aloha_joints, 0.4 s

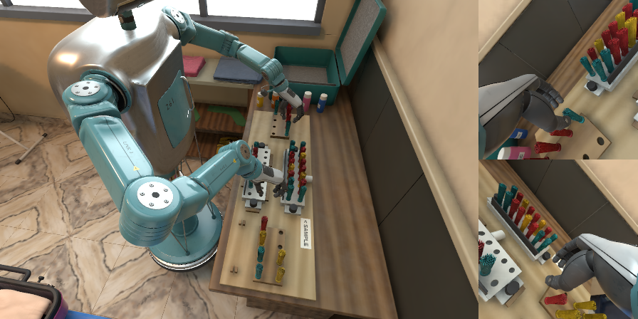R joints 86 49 -109 119 34 -57 78, 461 -168 955, 0 1 -100, 98 22 0, 31, tips 15 24 124, 22 69 126, 4 69 125. L joints 46 51 -57 104 39 -60 39, 514 248 933, 0 0 -100, -98 19 0, 31, tips 15 -24 124, 21 -70 126, 4 -70 125. Torso joints 387. Base. Camera 454 -644 1628, -12 66 -74, 98 17 -1
[0.802, 0.885, -0.987, 1.808, 0.679, -1.041, 0.681, 0.32, 0.015, -0.024, 0.124, 0.021, -0.070, 0.126, 0.004, -0.070, 0.125, 1.501, 0.851, -1.895, 2.068, 0.596, -1.002, 1.367, 0.32, 0.015, 0.024, 0.124, 0.022, 0.069, 0.126, 0.004, 0.069, 0.125, 0.387, 0.000, 0.000, 0.000]

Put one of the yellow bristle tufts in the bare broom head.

[0.803, 0.885, -0.988, 1.808, 0.679, -1.042, 0.681, 0.33, 0.015, -0.024, 0.124, 0.021, -0.070, 0.126, 0.004, -0.070, 0.125, 1.551, 1.062, -1.942, 1.943, 0.737, -0.749, 1.085, 0.32, 0.015, 0.024, 0.124, 0.022, 0.069, 0.126, 0.004, 0.069, 0.125, 0.387, 0.000, 0.000, 0.000]
